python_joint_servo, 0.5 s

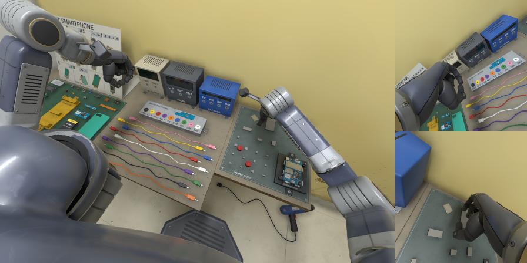R joints 17 57 -67 82 18 -87 63, 589 -68 45, 2 0 -100, 97 -23 2, 19, tips 17 24 106, 17 71 107, 6 44 74, -10 41 66, -21 39 59. L joints 88 73 -49 113 77 -98 13, 391 394 236, 0 0 -100, -100 0 0, 0, tips 17 -39 104, 20 -54 107, 6 -45 61, -10 -43 55, -22 -42 50. Torso joints 519. Base. Camera 99 28 566, 52 21 -83, 37 -93 0
right.servo_j([0.292, 0.989, -1.175, 1.435, 0.312, -1.525, 1.105])
right.gripper.move(0.019)
right.move_thumb(0.017, 0.024, 0.106)
right.move_index(0.017, 0.071, 0.107)
right.move_middle(0.006, 0.044, 0.074)
right.move_ring(-0.010, 0.041, 0.066)
right.move_little(-0.021, 0.039, 0.059)
left.servo_j([1.535, 1.268, -0.855, 1.976, 1.345, -1.709, 0.222])
left.gripper.move(0.000)
left.move_thumb(0.017, -0.039, 0.104)
left.move_index(0.020, -0.054, 0.107)
left.move_middle(0.006, -0.045, 0.061)
left.move_ring(-0.010, -0.043, 0.055)
left.move_little(-0.022, -0.042, 0.050)
torso.move(0.519)
base.move(0.000, 0.000, 0.000)

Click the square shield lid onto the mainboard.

right.servo_j([0.007, 1.063, -1.082, 1.057, 0.222, -1.609, 1.435])
right.move_thumb(0.017, 0.023, 0.106)
right.move_index(0.017, 0.070, 0.107)
right.move_middle(0.007, 0.043, 0.075)
left.servo_j([1.536, 1.266, -0.855, 1.979, 1.346, -1.709, 0.223])
left.move_thumb(0.020, -0.058, 0.093)
left.move_index(0.023, -0.038, 0.095)
left.move_middle(0.007, -0.044, 0.063)
left.move_little(-0.022, -0.042, 0.052)
